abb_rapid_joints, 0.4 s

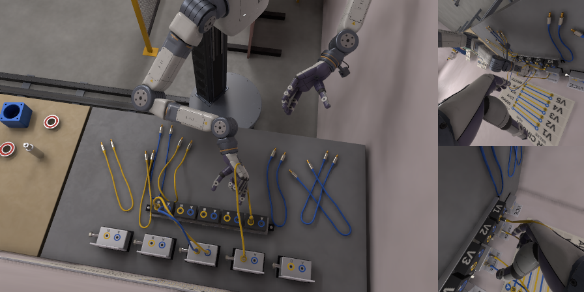R joints -7 53 8 116 0 -64 -17, 513 -569 125, 21 -88 -43, 97 25 -6, 58, tips 15 -3 124, 15 96 125, 6 44 74, -10 40 66, -21 39 59. L joints 116 5 -118 87 39 19 -42, 544 -254 327, 55 -84 2, 71 47 52, 96, tips 15 12 123, 21 -106 124, 4 -106 125, -13 -107 122, -28 -104 102. Torso joints 709. Base. Camera 680 -779 1184, -27 28 -92, 74 67 -1
T_ROB_R: MoveAbsJ [-6.7,53.4,8.2,116.1,0.4,-63.6,-17.2], vmax, fine, tool0;
T_ROB_R: g_MoveTo 57.8;
T_ROB_R: Set_thumb [15.3,-2.8,124.0];
T_ROB_R: Set_index [15.2,95.9,125.3];
T_ROB_R: Set_middle [6.5,44.0,74.1];
T_ROB_R: Set_ring [-10.2,40.1,66.1];
T_ROB_R: Set_little [-21.4,38.6,59.5];
T_ROB_L: MoveAbsJ [116.2,4.7,-118.0,86.8,38.6,18.7,-42.3], vmax, fine, tool0;
T_ROB_L: g_MoveTo 96.0;
T_ROB_L: Set_thumb [15.0,12.0,123.1];
T_ROB_L: Set_index [21.1,-105.7,124.2];
T_ROB_L: Set_middle [4.0,-106.2,125.3];
T_ROB_L: Set_ring [-12.6,-106.9,121.6];
T_ROB_L: Set_little [-28.2,-104.4,102.2];
Set_torso [709.4];
Set_base [0.0,0.0,0.0];

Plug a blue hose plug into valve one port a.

T_ROB_R: MoveAbsJ [-10.6,54.2,11.3,118.6,2.7,-59.8,-17.6], vmax, fine, tool0;
T_ROB_R: g_MoveTo 57.5;
T_ROB_R: Set_thumb [15.2,-2.8,123.9];
T_ROB_R: Set_index [15.4,95.4,125.2];
T_ROB_R: Set_ring [-10.2,40.2,65.7];
T_ROB_R: Set_little [-21.0,38.5,59.4];
Set_base [0.0,0.3,0.0];
